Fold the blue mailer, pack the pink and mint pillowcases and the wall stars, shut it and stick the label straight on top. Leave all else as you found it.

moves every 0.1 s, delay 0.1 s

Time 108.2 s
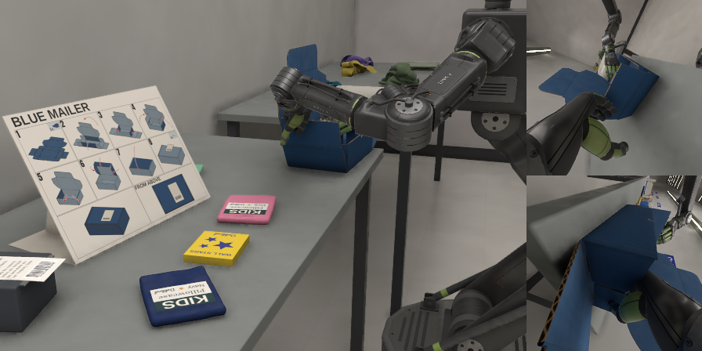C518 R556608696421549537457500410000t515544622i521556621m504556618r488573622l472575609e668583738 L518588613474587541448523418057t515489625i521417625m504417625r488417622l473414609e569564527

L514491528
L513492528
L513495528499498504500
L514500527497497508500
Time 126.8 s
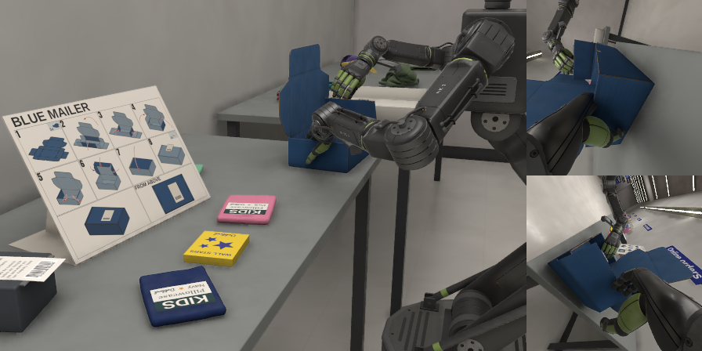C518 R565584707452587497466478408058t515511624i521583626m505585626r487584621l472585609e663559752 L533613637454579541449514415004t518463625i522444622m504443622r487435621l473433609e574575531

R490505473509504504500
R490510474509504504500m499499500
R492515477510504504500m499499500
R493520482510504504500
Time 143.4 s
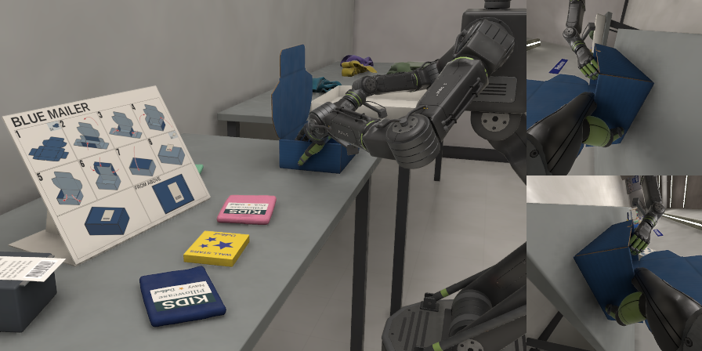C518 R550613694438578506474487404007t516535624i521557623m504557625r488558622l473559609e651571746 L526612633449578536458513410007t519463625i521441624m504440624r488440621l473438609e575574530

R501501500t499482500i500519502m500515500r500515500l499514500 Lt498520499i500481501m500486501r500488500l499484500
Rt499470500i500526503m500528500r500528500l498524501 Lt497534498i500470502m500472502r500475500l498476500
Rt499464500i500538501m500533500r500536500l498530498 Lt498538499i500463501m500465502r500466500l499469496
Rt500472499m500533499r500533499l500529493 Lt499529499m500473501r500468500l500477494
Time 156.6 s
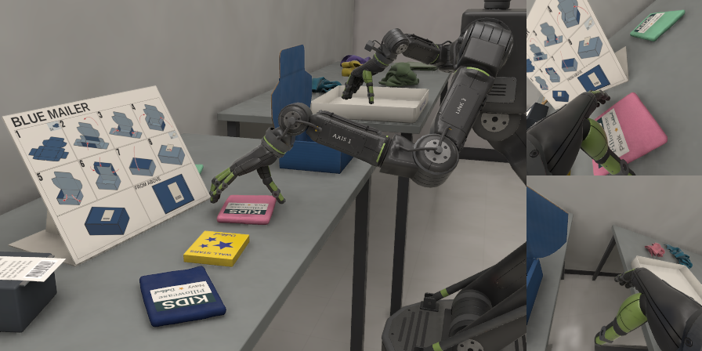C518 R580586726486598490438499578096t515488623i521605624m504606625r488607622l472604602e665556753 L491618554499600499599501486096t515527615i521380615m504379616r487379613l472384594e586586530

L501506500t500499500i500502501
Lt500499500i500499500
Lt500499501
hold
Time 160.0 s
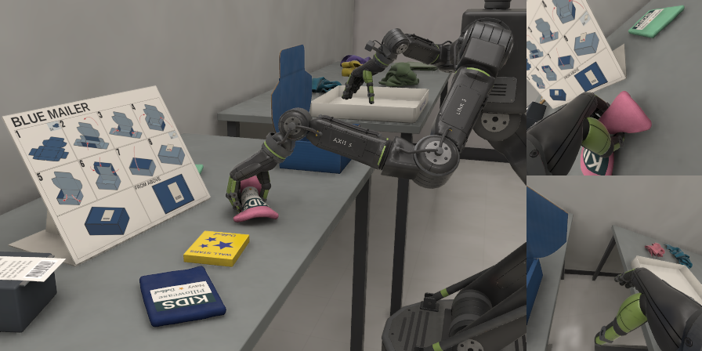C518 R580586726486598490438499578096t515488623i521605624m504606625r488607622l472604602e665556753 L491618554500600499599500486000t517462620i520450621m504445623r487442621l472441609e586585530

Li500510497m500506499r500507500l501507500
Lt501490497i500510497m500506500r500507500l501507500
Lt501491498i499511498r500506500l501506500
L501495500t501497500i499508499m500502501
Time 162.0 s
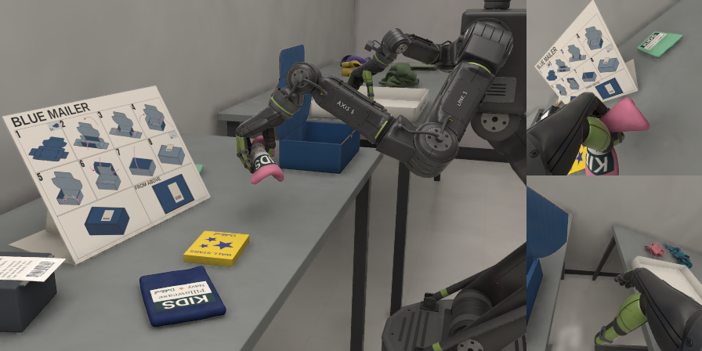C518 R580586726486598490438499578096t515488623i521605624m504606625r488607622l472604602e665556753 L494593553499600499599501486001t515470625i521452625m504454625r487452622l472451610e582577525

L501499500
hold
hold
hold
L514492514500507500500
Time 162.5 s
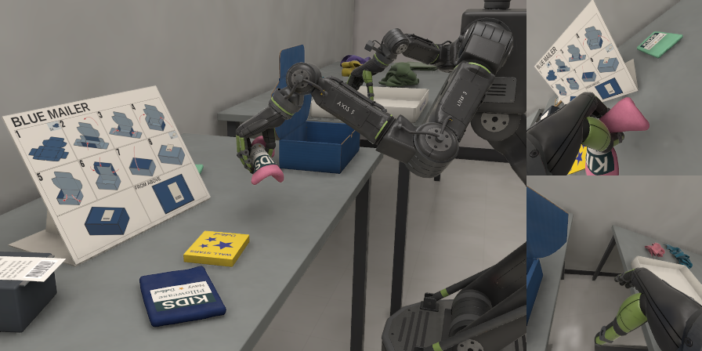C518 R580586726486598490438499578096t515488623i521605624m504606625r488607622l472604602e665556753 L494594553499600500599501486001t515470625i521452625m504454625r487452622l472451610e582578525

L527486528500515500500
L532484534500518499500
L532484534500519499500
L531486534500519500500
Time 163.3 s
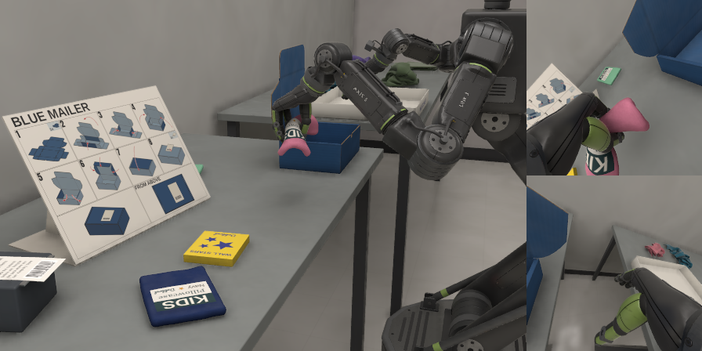C518 R580586726486598490438499578096t515488623i521605624m504606625r488607622l472604602e665556753 L520584581499600500579501439001t515470625i521453625m504454625r487452622l472451610e584579525

L530499535500518499500
L530500535500518499500
L530501535500518500500
L530501534500518500500
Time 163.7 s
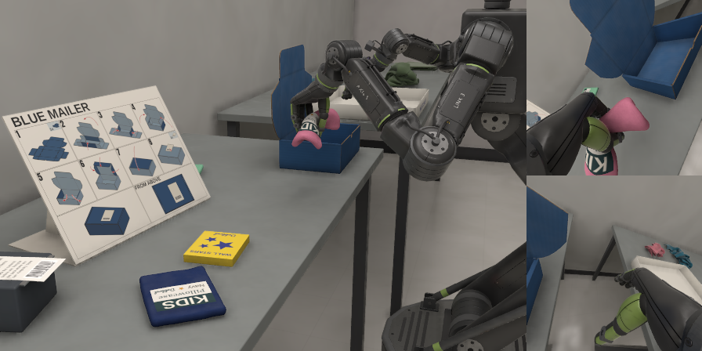C518 R580586726486598490438499578096t515488623i521605624m504606625r488607622l472604602e665556753 L532584596499600499559500419001t515470625i521453625m504454625r487452622l472451610e582581529

L530501534500518499500
L529501535500518499500e489508520
L528501535500518500500e488509523
L524500534500518500500
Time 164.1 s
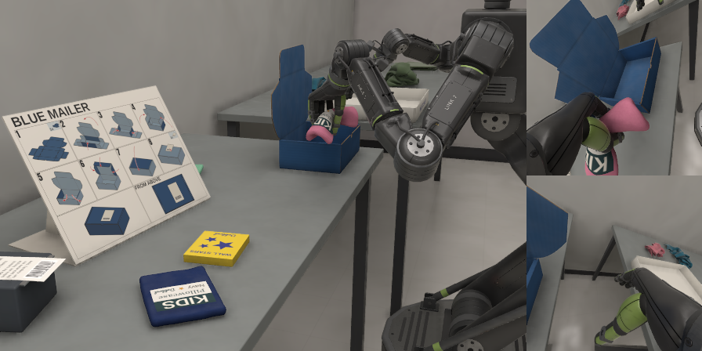C518 R580586726486598490438499578096t515488623i521605624m504606625r488607622l472604602e665556753 L545585611499600499535499406001t515470625i521453625m504454625r487452622l472451610e577584537

L520498533500518500500
L513497533500518499500
L507496533501518499500
L500495533501518500500
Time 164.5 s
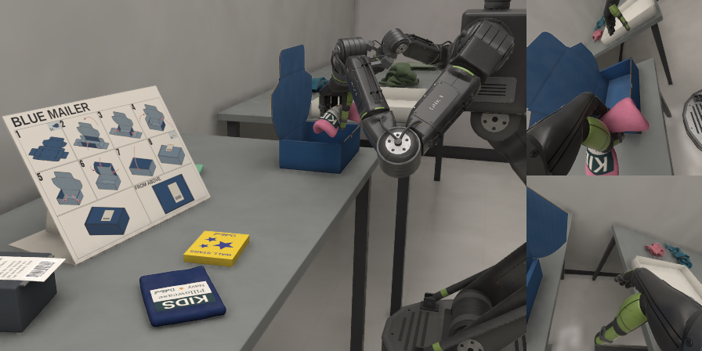C518 R580586726486598490438499578096t515488623i521605624m504606625r488607622l472604602e665557753 L551584626500600499508499400001t515470625i521453625m504454625r487452622l472451610e570584549

L494493532500518500500
L488491531500518500500
L485491531500518500500
L483491531500518500500
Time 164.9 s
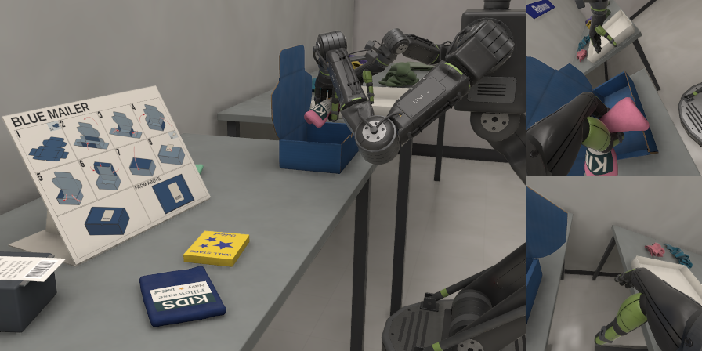C518 R580586726486598490438499578096t515488623i521605624m504606625r488607622l472604602e665557753 L547581641500600499481499402001t515470625i521453625m504454625r487452622l472451610e561579564

L484490529500517500500
L491493517501510500500
L498497505
L500499498501500501500
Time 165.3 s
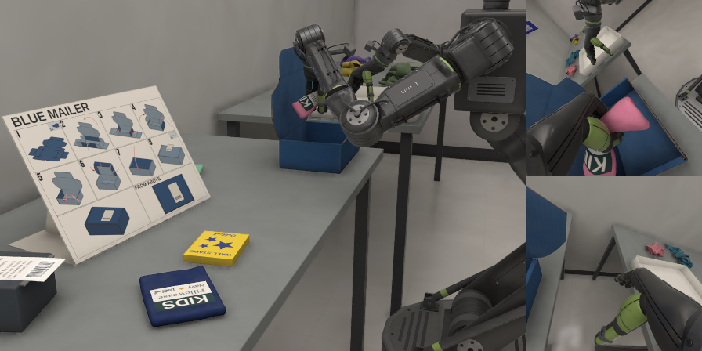C518 R580586726486598490438499578096t515488623i521605624m504606625r488607622l472604602e665556753 L543579649500600499465500406001t515470625i521453625m504454625r487452622l472451610e557574573

hold
hold
hold
hold
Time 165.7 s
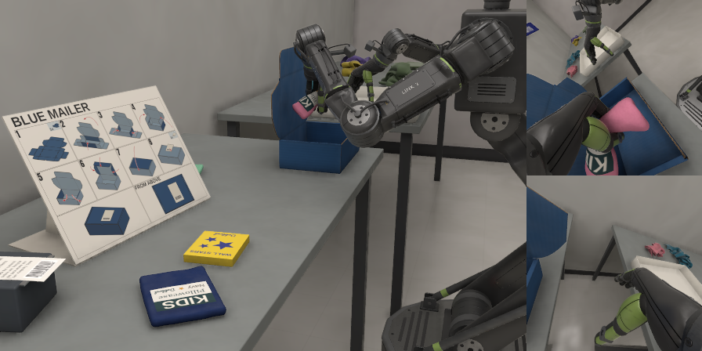C518 R580586726486598490438499578096t515488623i521605624m504606625r488607622l472604602e665556753 L542579649499600500465500406001t515470625i521453625m504454625r487452622l472451610e557574573

L501499498
hold
L500499497
L500499498
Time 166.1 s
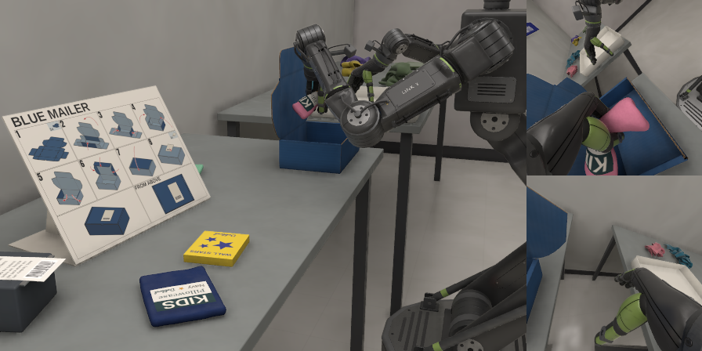C518 R580586726486598490438499578096t515488623i521605624m504606625r488607622l472604602e665556753 L542579649499600500465500406001t515470625i521453625m504454625r487452622l472451610e557574573

hold
hold
hold
hold
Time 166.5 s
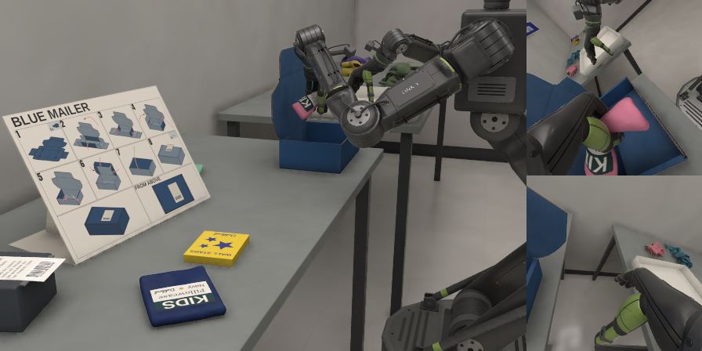C518 R580586726486598490438499578096t515488623i521605624m504606625r488607622l472604602e665556753 L542579649499600500465500406001t515470625i521453625m504454625r487452622l472451610e557574573

hold
hold
hold
L496517501
L492535503
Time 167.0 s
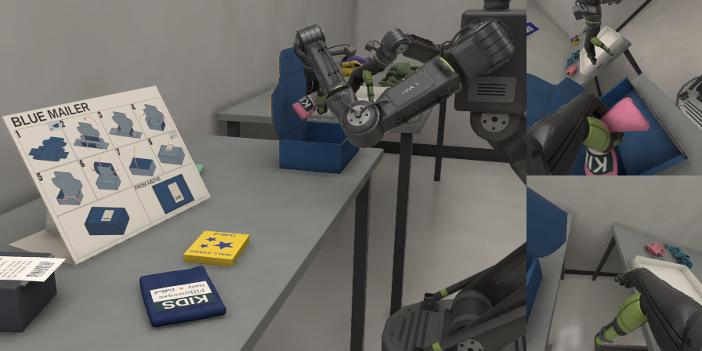C518 R580586726485598490438499578096t515488623i521605624m504606625r488607622l472604602e665556753 L542582649499600500465500406001t515470625i521453625m504454625r487452622l472451610e558575573

L493544502
L496544500500500500500
L499544499
L500541499
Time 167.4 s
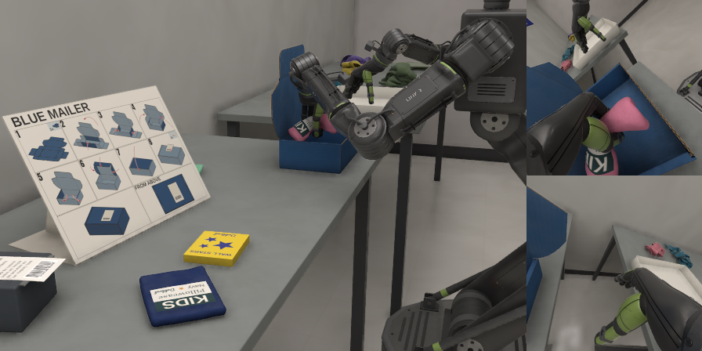C518 R580586726486598490438499578096t515488623i521605624m504606625r488607622l472604602e665556753 L539602650500600499465500406001t515470625i521453625m504454625r487452622l472451610e563583570

L500531499
L500521499
L500516499
L501515499
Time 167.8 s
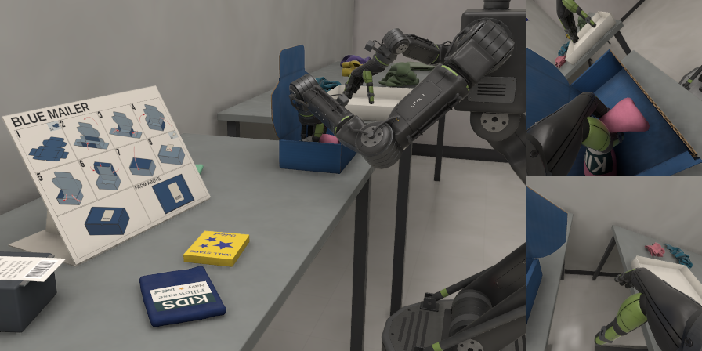C518 R580586726486598490438499578096t515488623i521605624m504606625r488607622l472604602e665556753 L539613650500600500465499406001t515470625i521453625m504454625r487452622l472451610e567586569

L501508499
hold
hold
Li501501500
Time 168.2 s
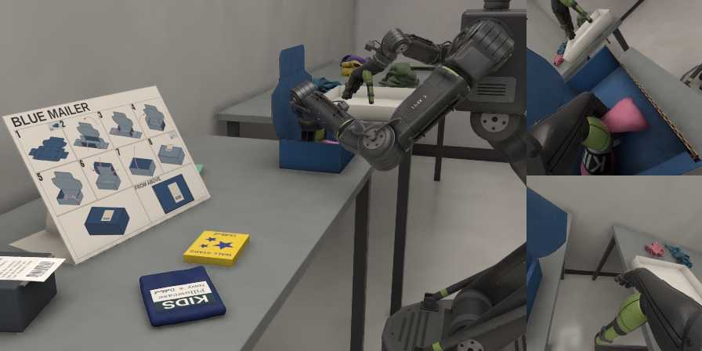C518 R580586726486598490438499578096t515488623i521605624m504606625r488607622l472604602e665556753 L539616650499600500465500406001t515470625i521453625m504454625r487453622l472451610e567587569

Lt500503501i501492503m499496502
Lt499515502i502475505m499485504r499491503l499496501
Lt500528501i501454502m499466505r497472505l496487503
L500500499t500533499i500456499m498450501r497454502l496465500
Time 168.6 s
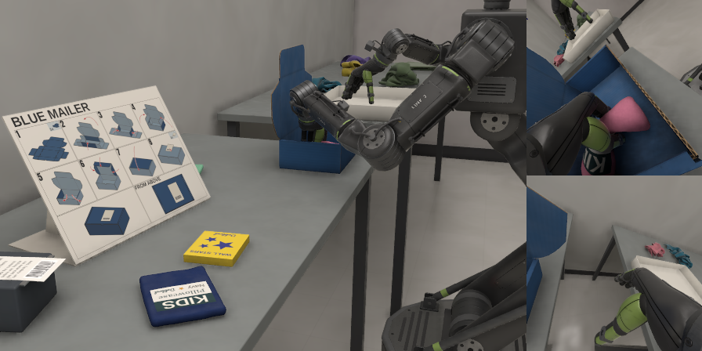C518 R580586726486598490438499578096t515488623i521605624m504606625r488607622l472604602e665556753 L539615650499600500465500406034t515485627i522431629m504440628r486442625l470446611e567587568

L501502499t500524497i499465495m500454497r501454497l499455494
Lt500514498i499481496m501465497r502471496l504462491
Lt500509498i499489497m502480496r503488497l504479492
Lt500505499m501489497r502493498l503491495
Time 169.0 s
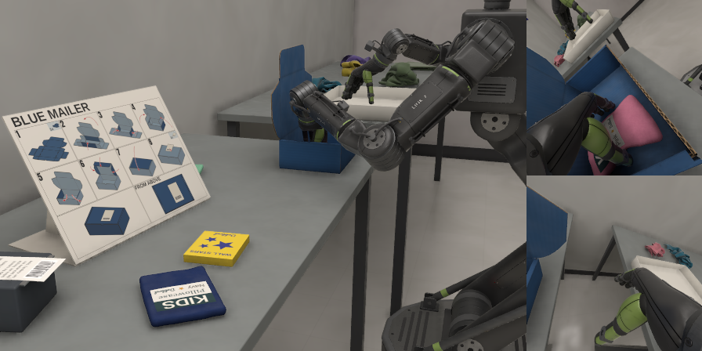C518 R580586726486598490438499578096t515488623i521605624m504606625r488607622l472604602e665557753 L539616650500600500465500406096t515510624i521396625m504394625r486398623l471399604e567587568

hold
Lm500501500
Lm500504502
Lm500505502
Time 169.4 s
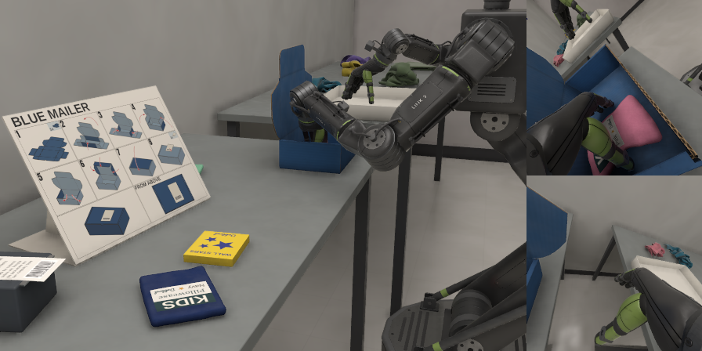C518 R580586726486598490438499578096t515488623i521605624m504606625r488607622l472604602e665556753 L540616650500600500465500406096t515513623i521395624m504391624r488393622l473399604e567587568

L500493499
L500483499
L501477499
L501476499
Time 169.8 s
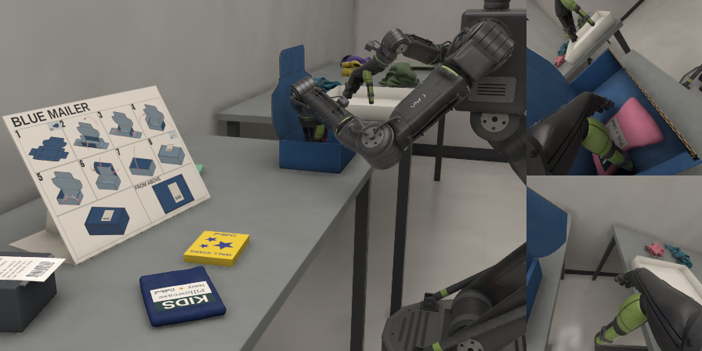C518 R580586726486598490438499578096t515488623i521605624m504606625r488607622l472604602e665556753 L540610650499600500465500406096t515513623i521395624m504394626r488393622l473399604e566585569

L502472498
L505465497
L507460497
L507459497
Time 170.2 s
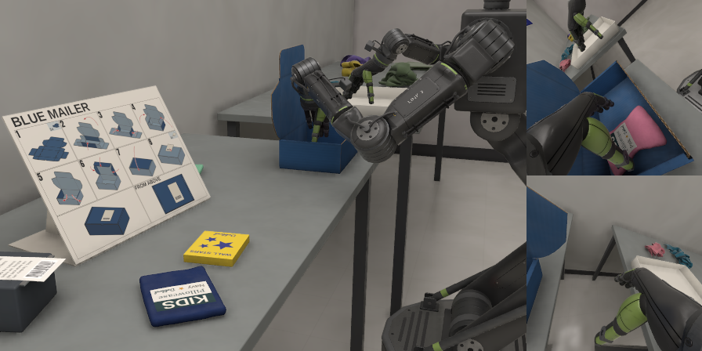C518 R580586726486598490438499578096t515488623i521605624m504606625r488607622l472604602e665556753 L541596649499600500465500406096t515513623i521395624m504394626r488393622l473399604e562581570

L508469500500495500500
L508485504501486500500
L508496507502480500500
L508498507502479500500
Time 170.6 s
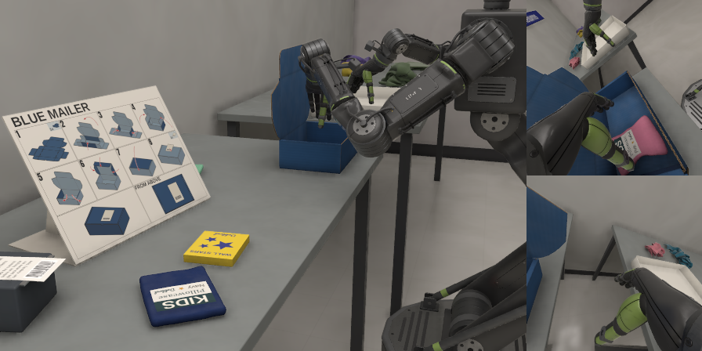C518 R580586726486598490438499578096t515488623i521605624m504606625r488607622l472604602e665556753 L544588651499600501482500402096t515513623i521395624m504394626r488393622l473399604e561580570

L508498508502479501500
L508498508502479501500
L508498508502479500500
L508498508502479500500
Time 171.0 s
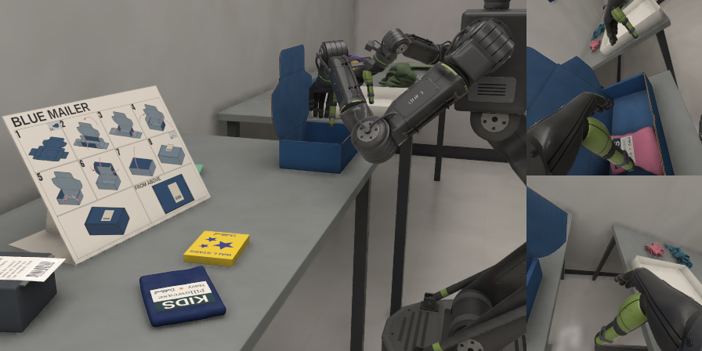C518 R580586726486598490438499578096t515488623i521605624m504606625r488607622l472604602e665556753 L547587655498600502514503401096t515513623i521395624m504394626r488393622l473399604e564584571

L508498508502479501500
L508498508502479501500
L508498507502480500500
L508498508502480500500
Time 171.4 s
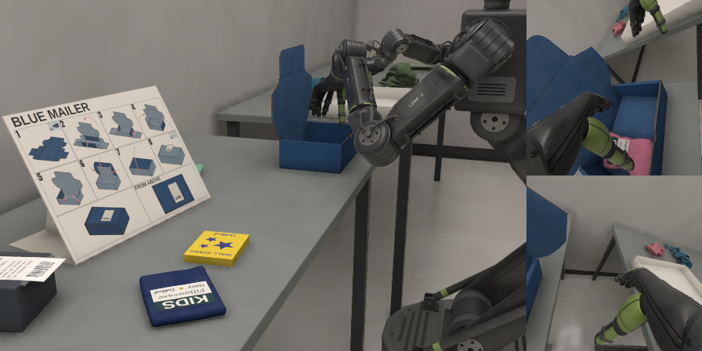C518 R580586726486598490438499578096t515488623i521605624m504606625r488607622l472604602e665557753 L550587659496600504544505410096t515513623i521395624m504394626r488393622l473399604e567587576

L508498508502479501500
L508497508502479501500e500498516
L508497508502479500500e492490512
L507498507501479500500e488485513
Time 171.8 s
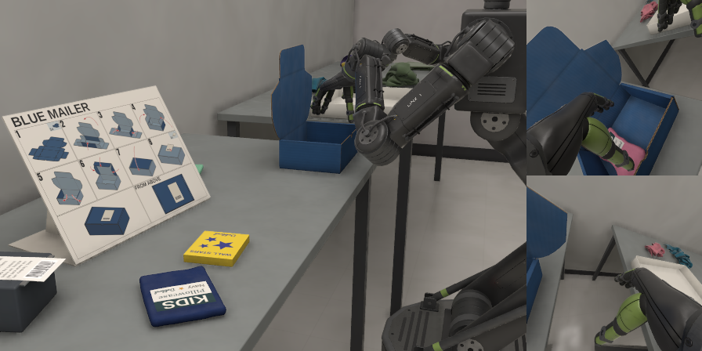C518 R580586726485598490438499578096t515488623i521605624m504606625r488607622l472604602e665556753 L554586663494600505570508429096t515513623i521395624m504394626r488393622l473399604e567586582

L507498507501479500500e488484515
L508498508502479500500e489483518
L506498506502485500500e492487515
L503498502501493500500
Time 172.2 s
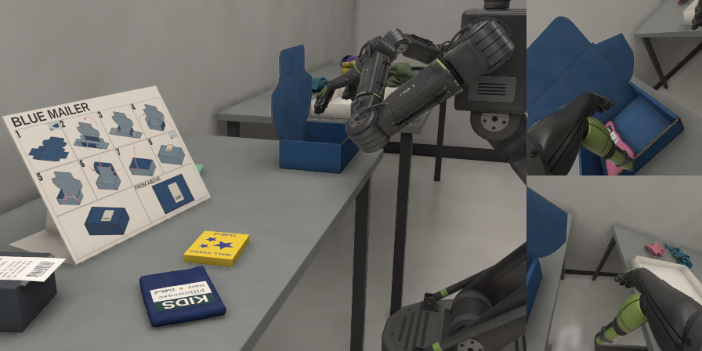C518 R580586726486598490438499578096t515488623i521605624m504606625r488607622l472604602e665557753 L556586666492600505587509452096t515513623i521395624m504394626r488393622l473399604e562580589

L501499499
hold
hold
B500502500
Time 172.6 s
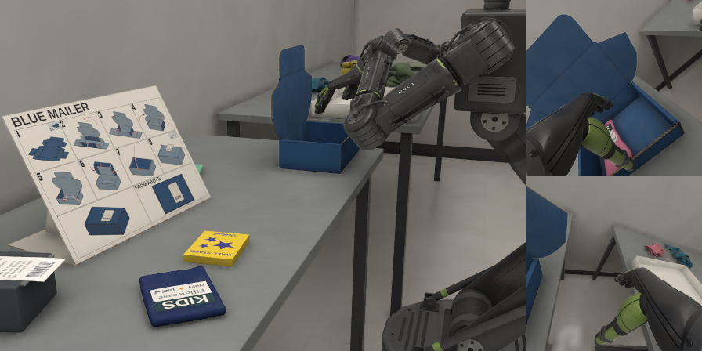C518 R580586726486598490438499578096t515488623i521605624m504606625r488607622l472604602e664557753 L556586666492600505588509453096t515513623i521395624m504394626r488393622l473399604e562580589

B501508501
B501517502
B501525504
B502533505
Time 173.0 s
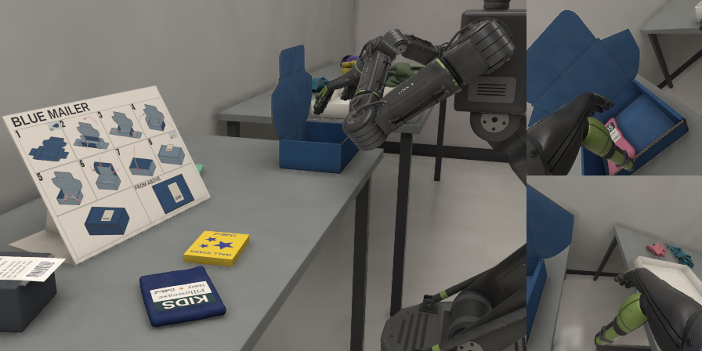C518 R577586720485598490437499578096t515488623i521605624m504606625r488607622l472604602e661557747 L554586661492600504588509454096t515513623i521395624m504394626r488393622l473399604e560580582

B502540506
B503547506
B503553507
B503558508
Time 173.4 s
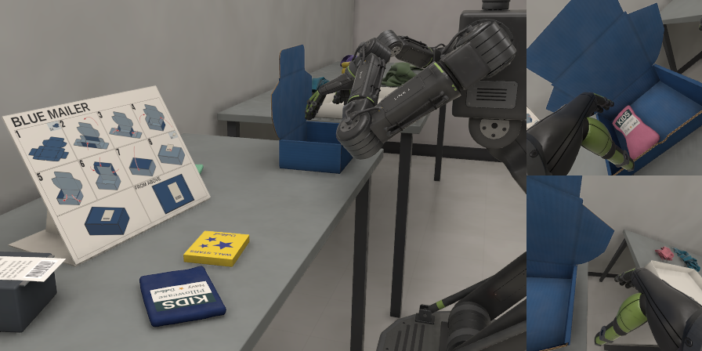C518 R567586700486598490436499577096t515488623i521605624m504606625r488607622l472604602e650557729 L545586640492600505589509455096t515513623i521395624m504394626r488393622l473399604e553580563

B503562509
B503565509
B503569510
B503570510
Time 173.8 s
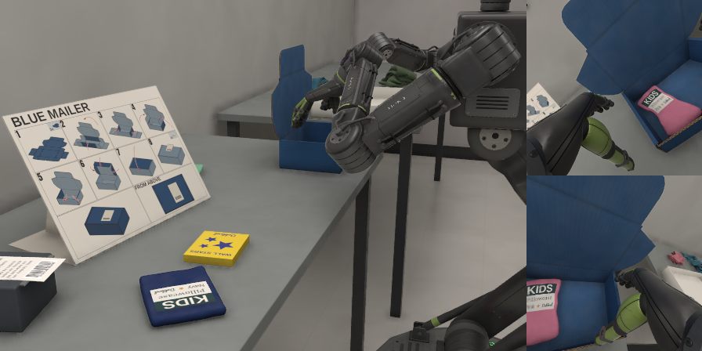C518 R554586671486598489434499575096t515488623i521605624m504606625r488607622l472604602e636557703 L533586611492600504590509458096t515513623i521395624m504394626r488393622l473399604e543580534

B504570510
B504570510
B503568510
B503566509
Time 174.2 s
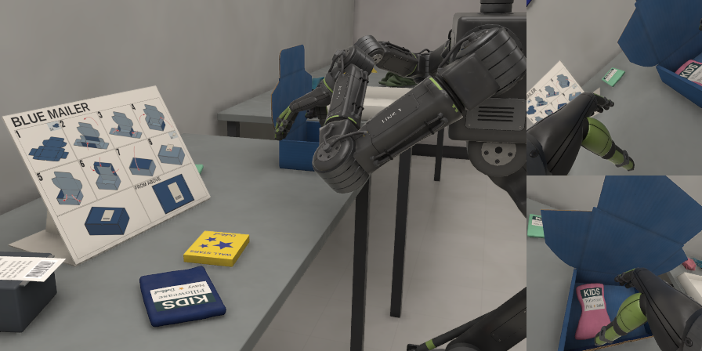C518 R540586640487598489431499573096t515488623i521605624m504606625r488607622l472604602e622557674 L522586579492600504592509461096t515513623i521395624m504394626r488393622l473399604e534580503

B503563509
B503559508
B503554508
B503548507
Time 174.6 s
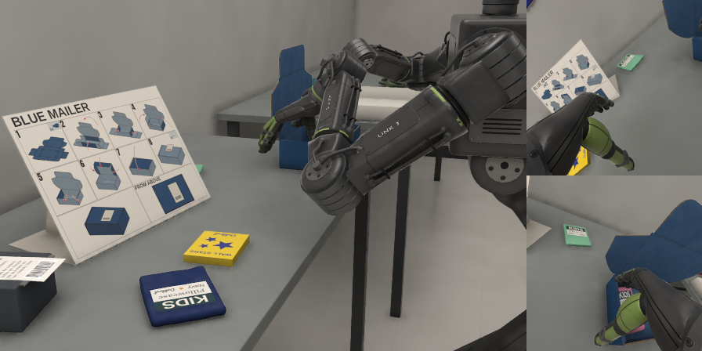C518 R530586613487598489429499571096t515488623i521605624m504606625r488607622l472604602e611556650 L513586551492600504592509463096t515513623i521395624m504394626r488393622l473399604e527580476

B502541506
B502534504
B502526503
B501518503
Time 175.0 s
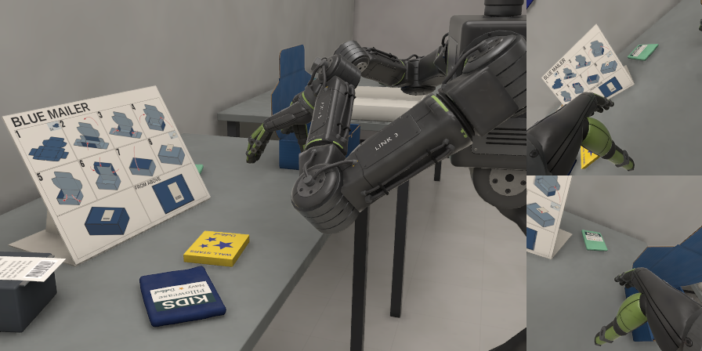C518 R523586597487599489428498570096t515488623i521605624m504606625r488607622l472604602e604556635 L507586535492600504593509464096t515513623i521395624m504394626r488393622l473399604e523580460

B500510502
B502505502
B511510506
B522520514
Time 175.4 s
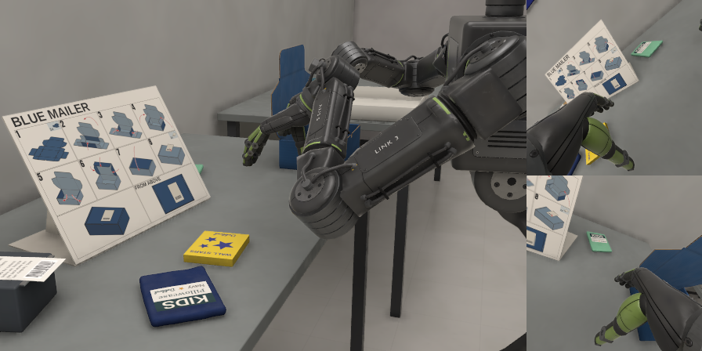C518 R521586594486598488428498569096t515488623i521605624m504606625r488607622l472604602e600557631 L506585532491600503593509465096t515513623i521395624m504394626r488393622l473399604e521580455

B532530520
B537536524
B538537524
B533532521
